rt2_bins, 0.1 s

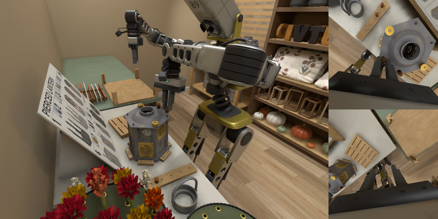R 307 -349 313, 0 0 -100, -48 -88 0, 45. L 341 57 218, 14 8 -99, 46 -89 0, 14. Base. Camera 654 588 546, -43 -76 -48, -87 49 0

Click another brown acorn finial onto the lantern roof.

0 128 128 128 128 128 128 150 128 128 126 128 128 128 255 128 128 128
